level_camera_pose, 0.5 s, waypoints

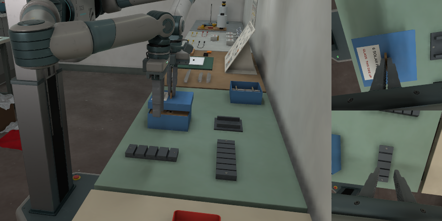R -17 390 965, 0 100 0, -16 0 -99, 38. L 31 435 1266, 0 100 0, 99 0 -16, 5. Base. Camera 557, 1 38 93, 100 -2 0
R496598491500600500484500401038 L508609567500600500599500484005 B500500500

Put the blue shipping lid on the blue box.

R496598491501600500484500401038 L507611565500600500599500484000
